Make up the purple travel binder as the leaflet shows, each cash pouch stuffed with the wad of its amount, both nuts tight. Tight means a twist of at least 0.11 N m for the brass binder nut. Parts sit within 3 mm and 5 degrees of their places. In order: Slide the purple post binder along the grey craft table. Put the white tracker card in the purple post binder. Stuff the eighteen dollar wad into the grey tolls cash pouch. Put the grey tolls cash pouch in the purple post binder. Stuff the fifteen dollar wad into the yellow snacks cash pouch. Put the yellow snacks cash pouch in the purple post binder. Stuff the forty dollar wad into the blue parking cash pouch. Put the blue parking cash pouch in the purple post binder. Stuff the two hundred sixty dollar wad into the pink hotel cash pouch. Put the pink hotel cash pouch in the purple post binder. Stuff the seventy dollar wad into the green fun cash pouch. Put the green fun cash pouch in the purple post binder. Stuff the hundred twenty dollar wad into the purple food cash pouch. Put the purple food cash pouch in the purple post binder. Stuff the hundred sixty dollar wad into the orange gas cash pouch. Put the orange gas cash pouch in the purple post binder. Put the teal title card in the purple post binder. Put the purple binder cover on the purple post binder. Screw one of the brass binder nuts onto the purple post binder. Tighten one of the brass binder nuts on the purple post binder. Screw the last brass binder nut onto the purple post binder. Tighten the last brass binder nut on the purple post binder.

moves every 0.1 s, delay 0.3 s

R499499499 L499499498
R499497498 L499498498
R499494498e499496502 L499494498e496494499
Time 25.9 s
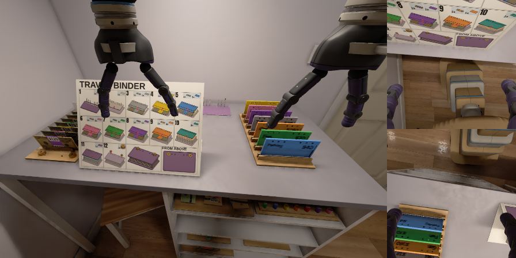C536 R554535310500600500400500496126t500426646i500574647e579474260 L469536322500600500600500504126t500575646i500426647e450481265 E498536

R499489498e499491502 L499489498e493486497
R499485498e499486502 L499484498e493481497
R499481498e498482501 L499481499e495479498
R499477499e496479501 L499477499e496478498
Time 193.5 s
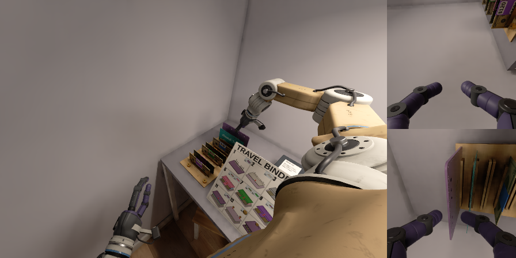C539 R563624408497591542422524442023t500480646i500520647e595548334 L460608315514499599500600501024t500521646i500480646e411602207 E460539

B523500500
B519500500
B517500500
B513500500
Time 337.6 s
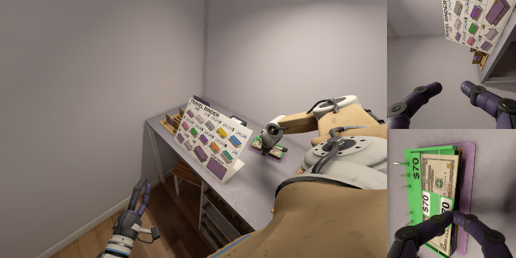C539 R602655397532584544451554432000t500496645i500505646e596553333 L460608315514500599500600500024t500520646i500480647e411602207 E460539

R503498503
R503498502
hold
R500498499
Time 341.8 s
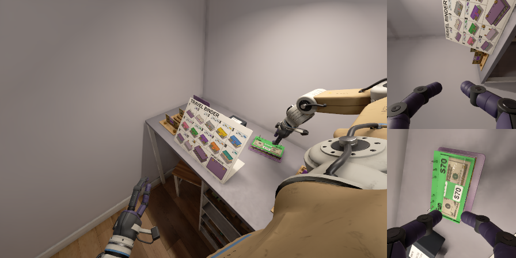C539 R603628394505590544452541422024t500480646i500520646e610533318 L460608315514500599500600500024t500520646i500480647e411602207 E460539

R498500499501501501500
hold
hold
hold
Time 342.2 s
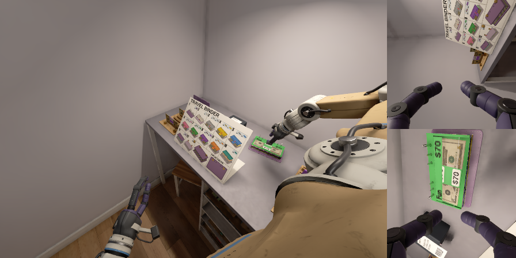C539 R599629394503587549447543427024t500480646i500520646e611533317 L460608316514500599500600500024t500520646i500480647e411602207 E460539

B503499500
B509497500
B515495499
B522493499
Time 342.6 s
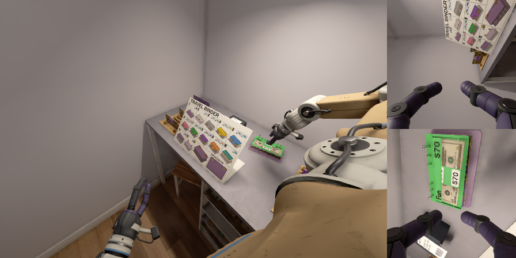C539 R599629395503587549447543427024t500480646i500520646e611533318 L460607316514500599500600500024t500520646i500480647e411602207 E460539

B527492499
B533490499
B538488499
B542486498
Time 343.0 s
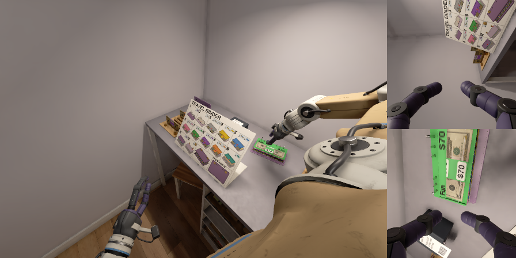C539 R599629395502587549447542427024t500480646i500520646e611534318 L460608316514500599500600500024t500520646i500480647e411602208 E460539

B545485498
B547485498
B550484498
B550484498
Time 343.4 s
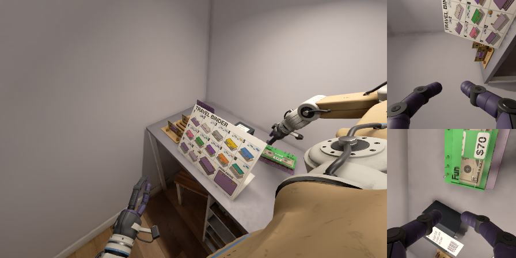C539 R599629395503587549447542427024t500480646i500520646e611534318 L460608316514500599500600500024t500520646i500480647e411602207 E460539

B550484498
B550485498
B548485499
B546486499
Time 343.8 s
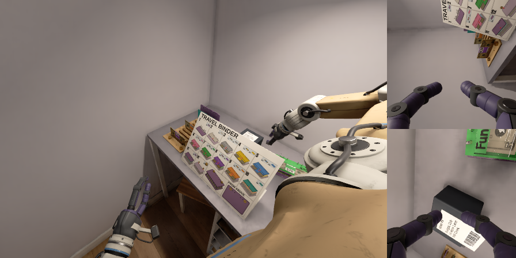C539 R599629394503587549447543427024t500480646i500520646e611533317 L460608316514500599500600500024t500520646i500480647e411602207 E460539

B541487498
B536488498
B532490499
B527492499
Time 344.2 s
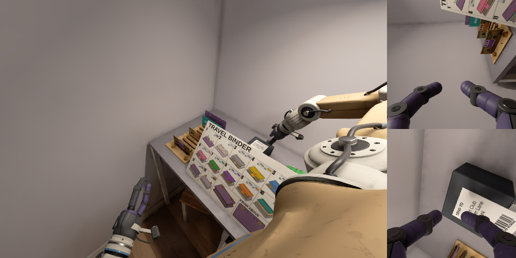C539 R600629394503587549447542427024t500480646i500520646e612533316 L460608315514500599500600500024t500520646i500480647e411602206 E460539

B521493499
B515495499
B508498500
hold
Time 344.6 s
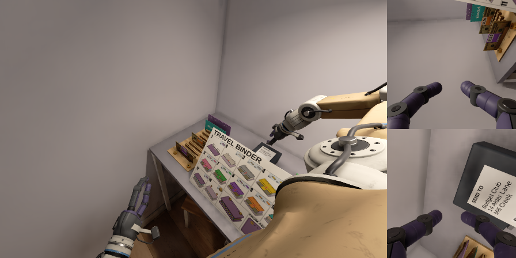C539 R600629394503587549447543427024t500480646i500520646e612533316 L460608315514500599500600500024t500520646i500480647e411602206 E460539

hold
hold
hold
hold
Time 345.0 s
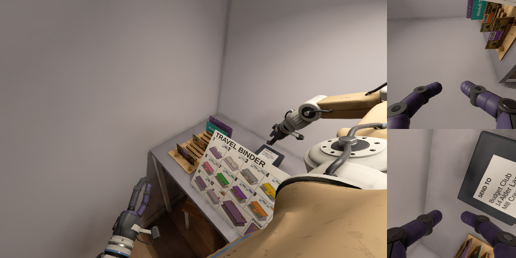C539 R600629394503587549447543427024t500480646i500520646e611533317 L460607315514500599500600500024t500520646i500480647e411602207 E460539

R494499499499500502500
R486498498499501504500
R473499499498502508500
R461499501496502511500
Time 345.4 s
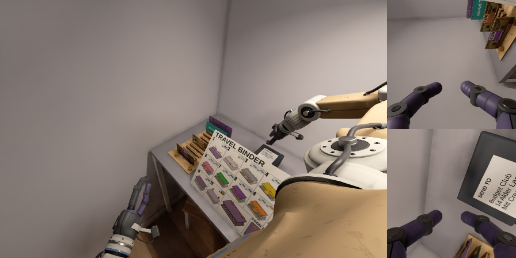C539 R599629394502588548446542426024t500480646i500520646e611534317 L460608316514500599500600500024t500520646i500480647e411602207 E460539

R450500505495502512500
R441501508494502512500
R437502511493503511500
R437501513493503509500
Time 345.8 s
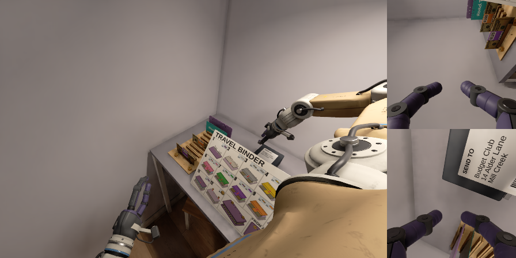C539 R583629396491589544439530426024t500480646i500520646e608536321 L460608316514500599500600500024t500520646i500480647e411602207 E460539

R437501513493503507500
R437501512494503506500
R436501512494503505500
R435502511494503504500
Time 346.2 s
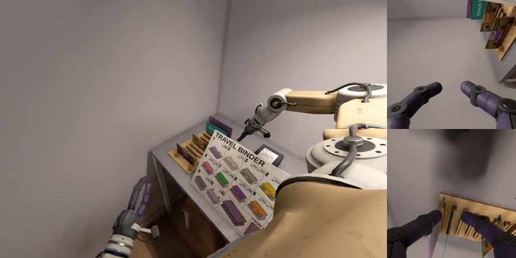C539 R557631401480591535433514427024t500480646i500520646e597545333 L460608316514500599500600500024t500520646i500480647e411602207 E460539

R436502507494503503500e445512525
R434502504495503502500e440507523
R435502499495503500500
R435503492495503499500
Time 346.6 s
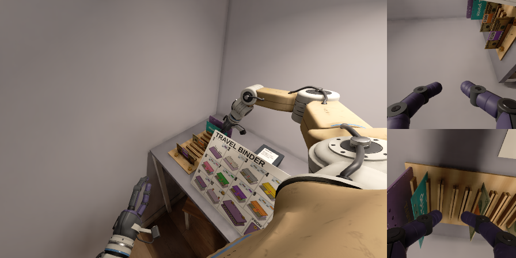C539 R530633405475593527430502429024t500480646i500520646e578552344 L460608315514500599500600500024t500520646i500480647e411602207 E460539

R438504481496503498500
R444505473497503497500
R455504467498502496500
R467504466499501497500
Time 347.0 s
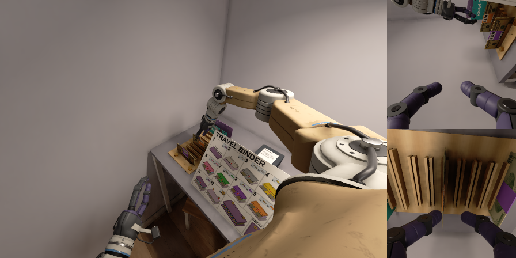C539 R503635403477595521427497432024t500480646i500520646e554554348 L461608315514500599500600500024t500520646i500480647e412602206 E460539

R481503473500501498500
R490501481
R496499490500500499500
hold
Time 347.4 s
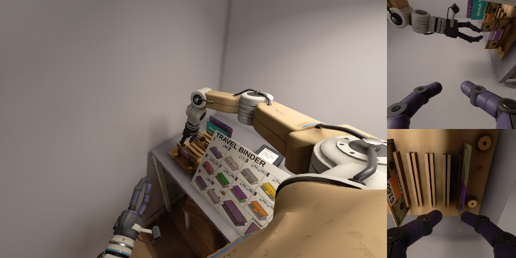C539 R489637391482596520425500434024t500480646i500520646e545556348 L461608315514500599500600500024t500520646i500480647e412602207 E460539

R499498498
hold
Rt500504500i500495500
R500500499
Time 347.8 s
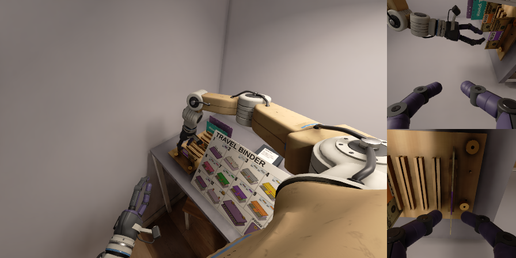C539 R487638388483596520425500434024t500480646i500520646e544557348 L461608315514500599500600500024t500520646i500480647e412602207 E460539

R500504499t500504500
R500508499t500504500i500495500 L500499498
R500511499t500504500i500495500
R500513499500500501500t500504500i500495500
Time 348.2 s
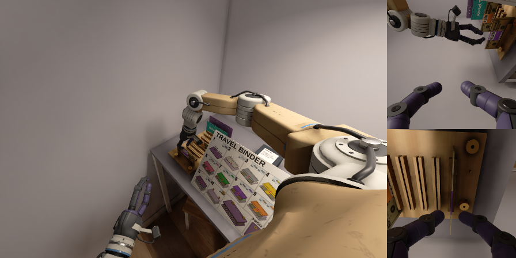C539 R487639389483596520425500434016t500483646i500516646e544557348 L461608315514500599500600500024t500520646i500480647e412602207 E460539

R500512498t500504500i500495500
R500509497t500504500i500495500
R500506498t500504500i500495500
R500502498t500504500i500495500
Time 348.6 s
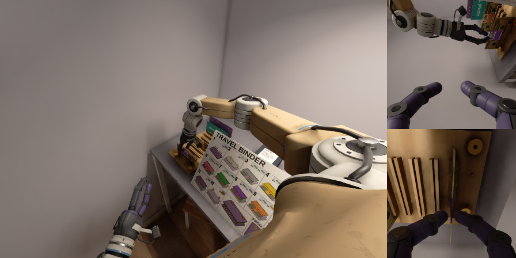C539 R487644389482596520425499434005t500488646i500511647e543560347 L461608315514500599500600500024t500520646i500480647e412602207 E460539

Rt500500501i500499500
Rt500511494i500482490
Rt500523486i500467477
R500497498t500530478i500458465
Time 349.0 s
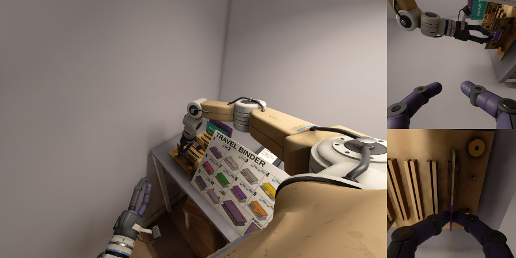C539 R487646389482596520425499434000t500491646i500507647e542561346 L461608315514500599500600500024t500520646i500480647e412602207 E460539

R500492498t500529480i500459467
R500484499
R500471499t500528481
R499462498
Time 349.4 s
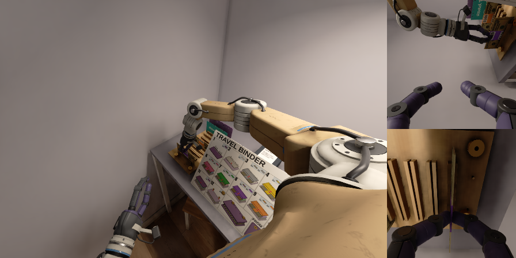C539 R487645389482596520425499434000t500494644i500505645e543561346 L461608315514500599500600500024t500520646i500480647e412602207 E460539

R494462495500502503500
R486471490500504508500
R474486481497508517500
R464499471493510525500
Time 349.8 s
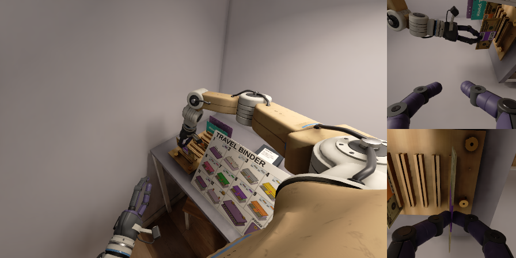C539 R486633388480596520424498435000t500494644i500505645e545555348 L461608315514500599500600500024t500520646i500480647e412602207 E460539

R457501467486509528500
R452497467480506526500
R451494472478503521500
R455493479480501515500
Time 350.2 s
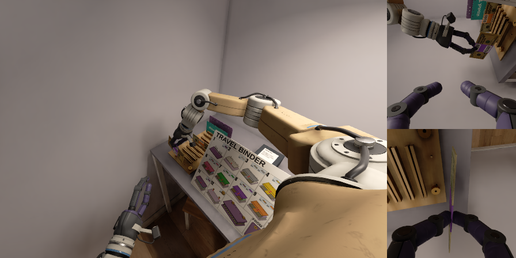C539 R472630379455588515422469446000t500494644i500505645e552561347 L461608315514500599500600500024t500520646i500480647e412602207 E460539

R467493486485500509500
R481495491491500504500
R492496495496500502500
hold
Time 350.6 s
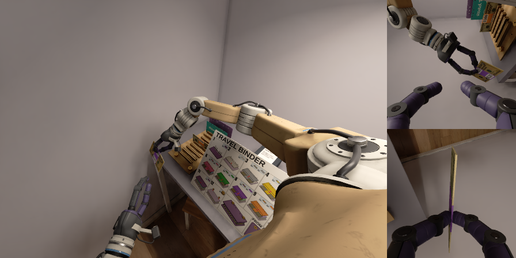C539 R454628370437577494430440461000t500494644i500505645e544565345 L461608315514500599500600500024t500520646i500480647e412602207 E460539

R500498498
hold
hold
hold
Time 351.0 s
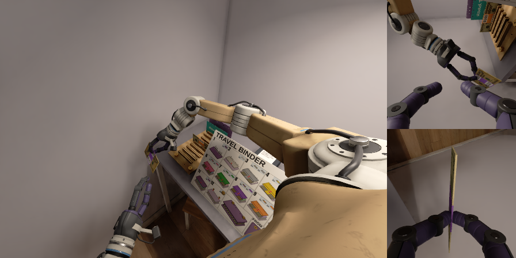C539 R451627369436576491431437463000t500494644i500505645e541565345 L461608315514500599500600500024t500520646i500480647e412602207 E460539

B498501500
B491503500
B481506501
B470509501
B461511501
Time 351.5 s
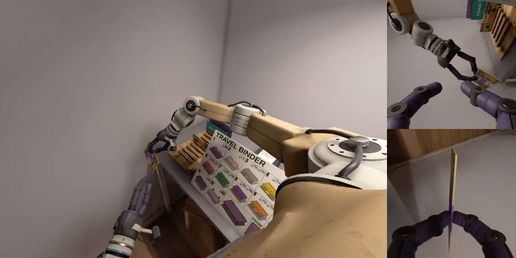C539 R451628368436576491431437463000t500494644i500505645e542565344 L461608315514500599500600500024t500520646i500480647e413602206 E460539

B452514501
B445517502
B439518502
B435519502
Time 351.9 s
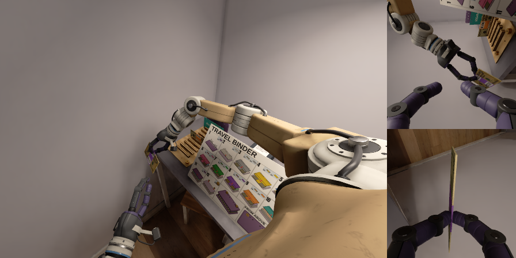C539 R452627368436576491431438463000t500494644i500505645e542565344 L461608314514500599500600500024t500520646i500480647e412602206 E460539

B432520502
B433520502
B434520502
B436519502
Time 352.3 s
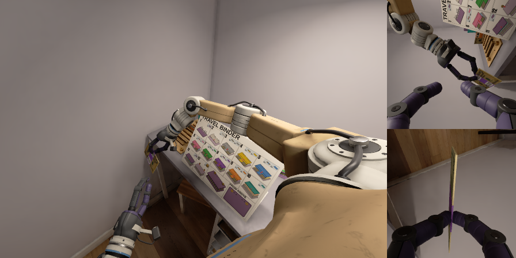C539 R451627368436576491431437463000t500494644i500505645e542565345 L461608315514500599500600500024t500520646i500480647e412602207 E460539

B443517502
B450516501
B457513501
B465510501
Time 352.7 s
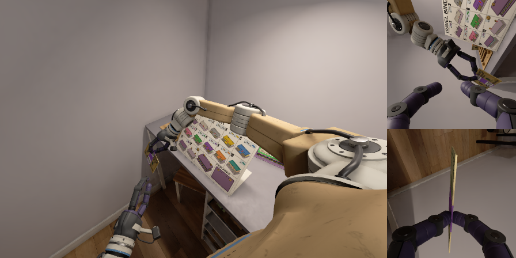C539 R451627369436576491431437463000t500494644i500505645e540565346 L461608316514500599500600500024t500520646i500480647e412602208 E460539

B476507501
B486505500
hold
hold
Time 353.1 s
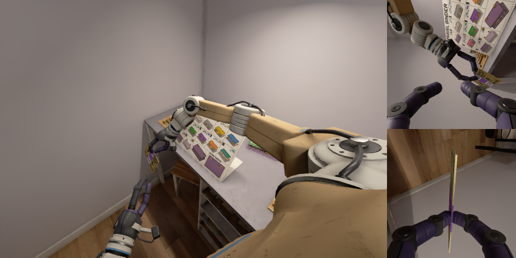C539 R451627370436576491431438463000t500494644i500505645e540565346 L460608316514500599500600500024t500520646i500480647e411602208 E460539

hold
hold
hold
hold
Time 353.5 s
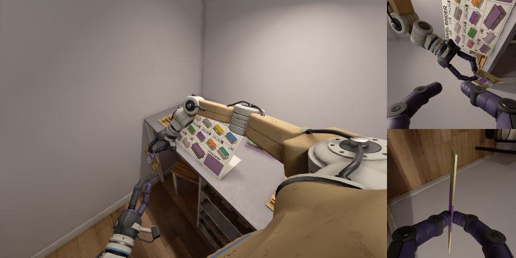C539 R451627369436576491431438463000t500494644i500505645e541565345 L461608316514500599500600500024t500520646i500480647e412602207 E460539

hold
hold
hold
hold
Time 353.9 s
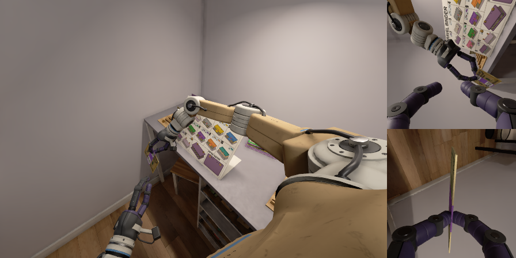C539 R451627369436576491431437463000t500494644i500505645e541565345 L461608315514500599500600500024t500520646i500480647e412602207 E460539

R498500499503503500500 L501498504
R494503500507506501500 L503498512
R489508502514511502500 L505499523
R486509504519516503500 L507498530
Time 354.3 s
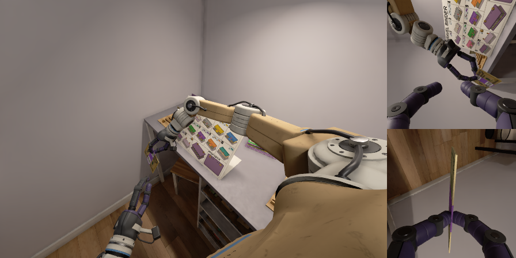C539 R451627369436576493431438463000t500494644i500505645e542565345 L461608316514500599500600500024t500520646i500480647e412602207 E460539

R490503503523521507500 L506498527
R499493501523522512500 L504498517
R519479494516519520500 L502498507
R537468487506514527500
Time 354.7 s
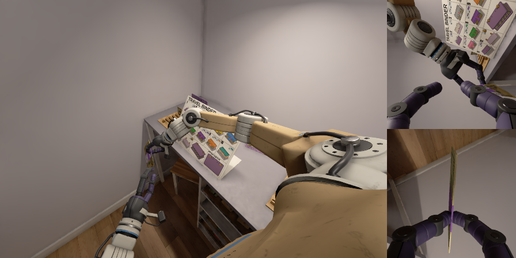C539 R446631372434571525426443464000t500494644i500505645e547574341 L463608327514499599500600501024t500520646i500480647e418601216 E460539

R548466481498508532500
R549468477492504534500e564495481
R546473475489501535500e555492480
R542477474487500534500
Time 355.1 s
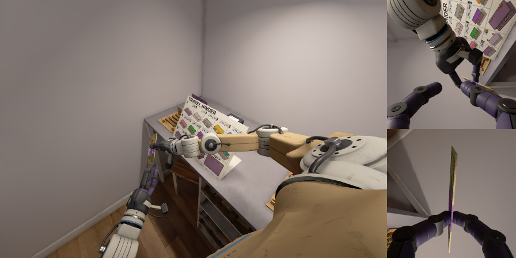C539 R458620369423543546441424473000t500494644i500505645e570580335 L464607330514500599500600500024t500520646i500480647e418600218 E460539

R536483475487499531500
R531487477488499529500
R522492482492499522500
R514496488495499514500
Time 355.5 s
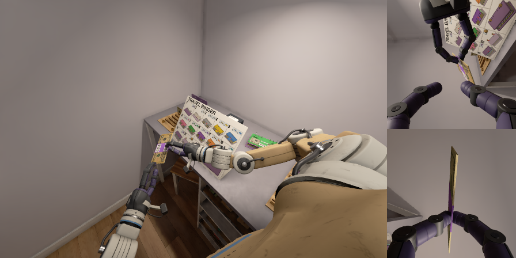C539 R475610359410513542481402490000t500494644i500505645e588577327 L463607330514500599500600500024t500520646i500480647e418600218 E460539

R506497493
hold
hold
hold
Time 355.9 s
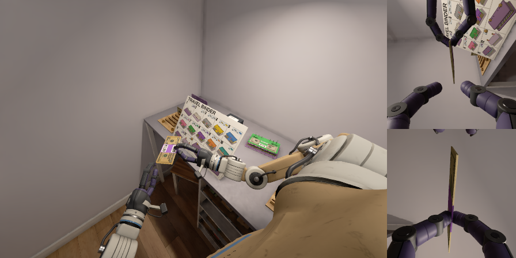C539 R482608354409497540503400500000t500494644i500505645e592579323 L463608330514500599500600500024t500520646i500480647e418600218 E460539

L501499500499500499500t500495500i500506500
L502499503498500498500
L503499508498500497500t500495500i500506499
R500499499 L503499512498500497500t500495500i500506499
L503499511499500498500t500495500i500506500
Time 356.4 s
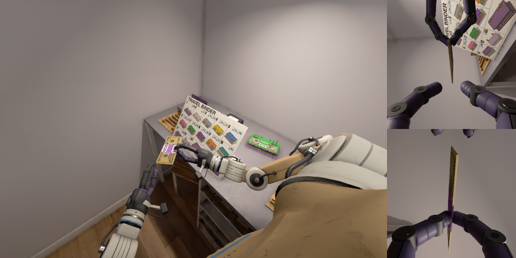C539 R482607354409497540503400499000t500494644i500505645e592579323 L464608330514501599501600499019t500518646i500482647e418600219 E460539

L502499508t500495500
L501498504t500495500i500505500
Lt500495500i500505500
Lt500495500i500505500
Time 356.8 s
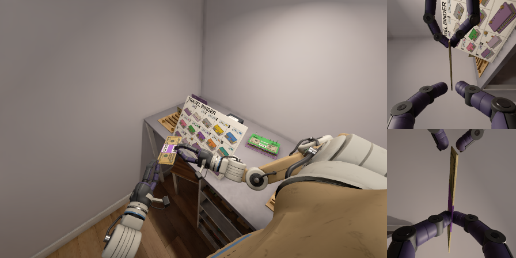C539 R482608354409497540503400499000t500494644i500505645e592579323 L465608335514502599504600497006t500511646i500489647e421599222 E460539

Lt500489494i500517491
Lt500478486i500533477
Lt500471478i500543464
Rt500521487i500466477 Li500541466
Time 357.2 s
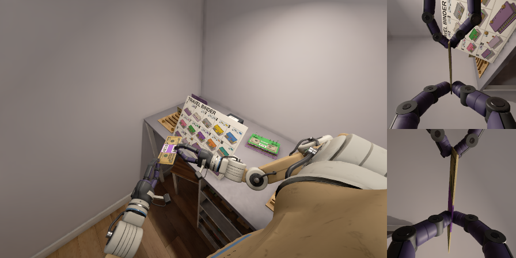C539 R482608354409497540503400499000t500494644i500505645e592579323 L465608336514502599504600497000t500507647i500492648e421599222 E460539

Rt500508496i500487494 Lt500471480i500542466
Rt500499500i500501500
Rt500497500i500503500 Lt500472481
Rt500496500i500505500
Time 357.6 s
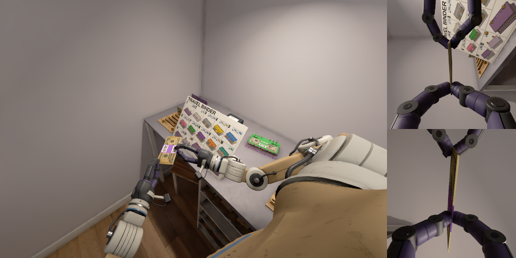C539 R482608354409497540503400499000t500494644i500505646e592579323 L465608337514502599504600497000t500505644i500494646e421599222 E460539

Rt500488500i500513500
Rt500486501
Rt500490501
Rt500498501
